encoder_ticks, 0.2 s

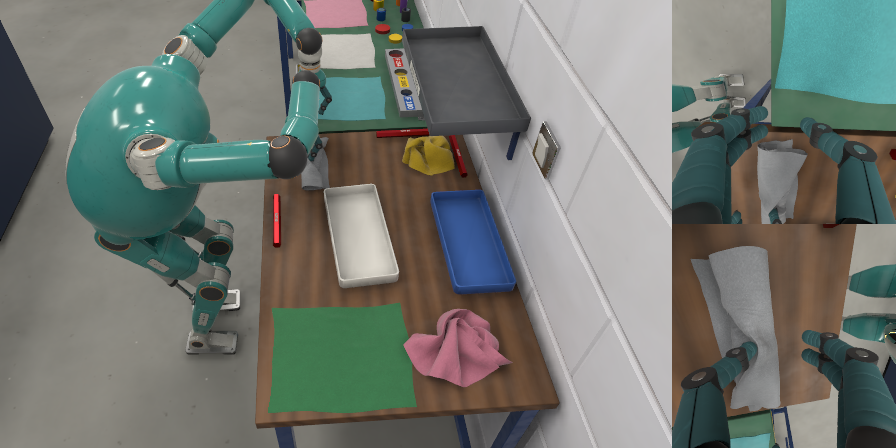R joints 125 48 -79 107 111 -88 -95, 409 -24 52, -15 -1 -99, -99 -1 15, 50, tips 0 -40 147, 12 28 147, -12 27 147. L joints 144 74 -109 116 -69 74 63, 457 185 58, 0 0 -100, 100 0 0, 36, tips 0 27 146, 12 -26 147, -12 -26 147. Torso joints 367. Base. Camera 460 -1210 1045, 3 68 -74, 100 -6 -1
3471,2595,1150,3267,3311,1045,969,50,0,-40,147,12,28,147,-12,27,147,3684,2894,811,3373,1269,2889,2768,36,0,27,146,12,-26,147,-12,-26,147,367,0,0,2048

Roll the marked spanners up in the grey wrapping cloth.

3473,2641,1157,3314,3292,1043,974,41,0,-30,146,12,27,147,-12,28,146,3684,2893,810,3373,1268,2889,2769,35,0,26,145,12,-26,147,-12,-26,146,367,0,0,2048
